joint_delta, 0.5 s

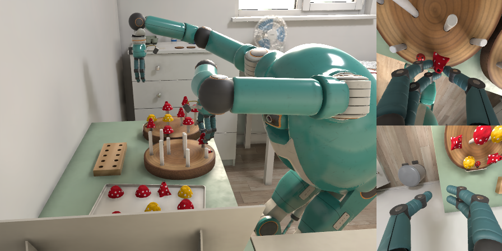R joints 107 98 -62 75 100 -104 -68, 506 -526 203, -1 0 -100, 29 96 0, 28, tips 0 -23 146, 12 22 146, -12 22 146. L joints 123 21 -76 103 -87 90 26, 346 -115 69, 1 1 -100, 13 -99 -1, 10, tips 0 16 145, 12 -20 147, -12 -2 146. Torso joints 349. Base. Camera 677 874 528, -24 -90 -37, -96 27 -1

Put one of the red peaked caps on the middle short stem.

R500500500500500500500501t500499500i500500500m500500501 L500500500500500500500507t500504500i500496500m500496500 B500500500
